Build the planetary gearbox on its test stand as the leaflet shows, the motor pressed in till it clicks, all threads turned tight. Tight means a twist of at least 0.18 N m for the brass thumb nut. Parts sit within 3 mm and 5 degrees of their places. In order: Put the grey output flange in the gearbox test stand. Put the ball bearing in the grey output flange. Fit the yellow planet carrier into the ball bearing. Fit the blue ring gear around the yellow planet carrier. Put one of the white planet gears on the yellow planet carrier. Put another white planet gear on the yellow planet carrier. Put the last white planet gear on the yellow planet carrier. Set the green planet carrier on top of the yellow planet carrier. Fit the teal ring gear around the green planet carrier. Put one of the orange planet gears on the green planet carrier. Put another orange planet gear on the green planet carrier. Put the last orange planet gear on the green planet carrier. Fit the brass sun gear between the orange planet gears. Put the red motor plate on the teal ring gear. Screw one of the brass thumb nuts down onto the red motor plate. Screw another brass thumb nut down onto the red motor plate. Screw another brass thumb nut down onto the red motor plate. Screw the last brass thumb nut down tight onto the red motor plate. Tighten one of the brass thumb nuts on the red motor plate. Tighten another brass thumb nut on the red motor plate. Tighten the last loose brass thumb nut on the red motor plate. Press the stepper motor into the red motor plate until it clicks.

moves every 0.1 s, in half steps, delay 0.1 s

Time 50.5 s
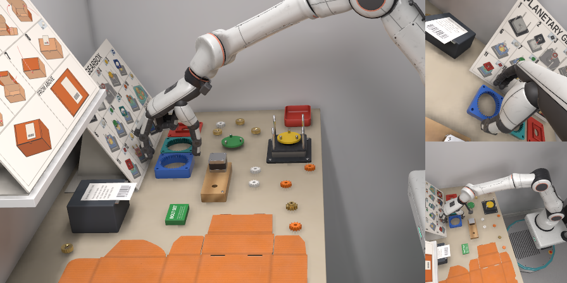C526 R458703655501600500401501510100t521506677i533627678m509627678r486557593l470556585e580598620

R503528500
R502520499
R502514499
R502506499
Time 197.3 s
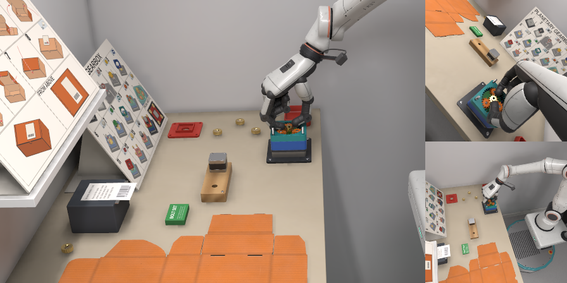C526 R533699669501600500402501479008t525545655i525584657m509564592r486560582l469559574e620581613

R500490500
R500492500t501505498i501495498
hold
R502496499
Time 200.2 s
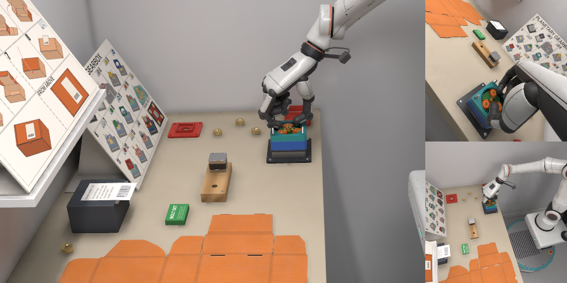C526 R533698669498600500404498472014t525542654i525592656m509562604r486557593l470556584e620581614

R500504500t500500501i500499501m500500501r500500501l501500501
R500502500t500501500i500499500m500500501r500500501l500500501
R502500499t500503499i500497499m500500498r500500498l500500498
Rt500500499i500499500m500500501r500500501l500499500
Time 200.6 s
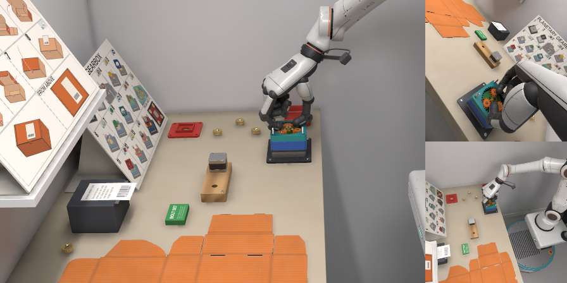C526 R533699670498600499405498470013t525542654i525591656m509562605r486557593l470556584e619582615

Rt500502499i500497499m500500498r500500498l500500498
Rt499503501i500497501m500500503r500500502l500500502
Rt500503501i501496500
Rt500503501i501496501
Rt500503500i500495500
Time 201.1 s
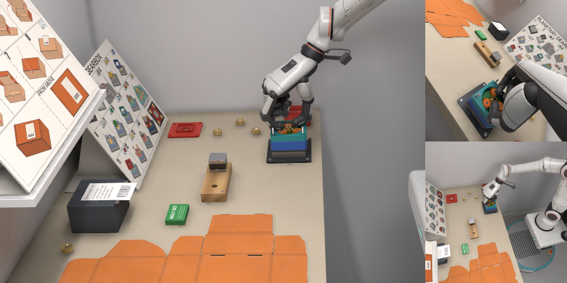C526 R533699670498600499405498470007t524546654i525587657m509562605r486557593l469555584e619582615

Rt500503500i500495500
Rt500503500i500495500
Rt500503500i501495500
Rt500504500i501495500
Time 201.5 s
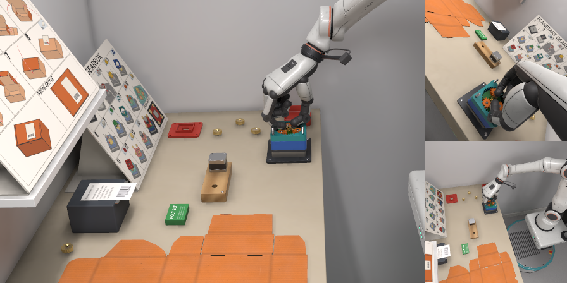C526 R533699670498600499405498470001t524549655i526582657m509562606r486557594l469556585e619582615

Rt500504500i501495500
Rt500500499i500499499
Rt500502498i500497498m500500498r500500498l501500499
Rt500503497i500496497m500499495r500500496l501501496
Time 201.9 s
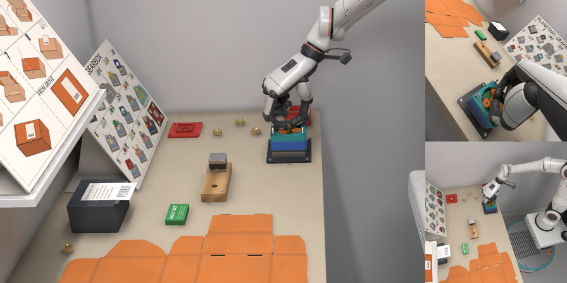C526 R533699670498600499405498470000t524551655i526579658m509562606r486557594l469556585e619582615

Rt501504498r500500496
Rm500500495r500500496l501501496
Rm500500495r500500496l501501497
Rr500500496l500501497
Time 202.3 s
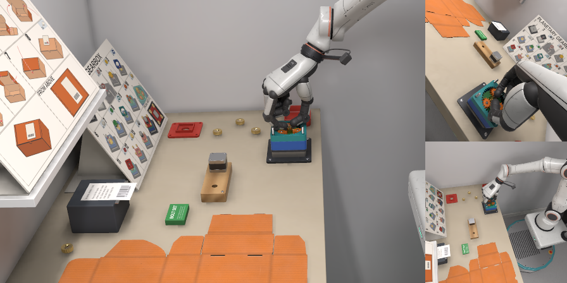C526 R533699670498600499405498470000t525551654i526579657m509561600r486557589l470557580e619582615

Rm500500496r500501496l500501497
Rt500504499m500500496r500501496l500501497
hold
Rm500501497r499502498l500501498
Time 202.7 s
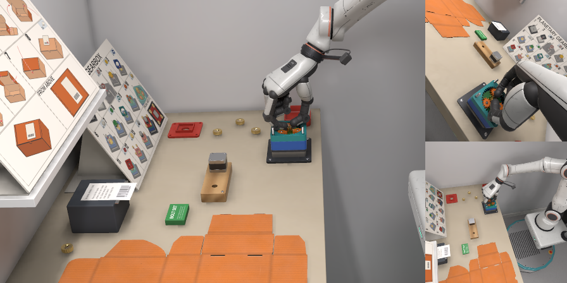C526 R533699670498600499405498470000t525551654i526579657m510561595r486558584l470558576e619582615

hold
hold
hold
hold
R502500499500516500500
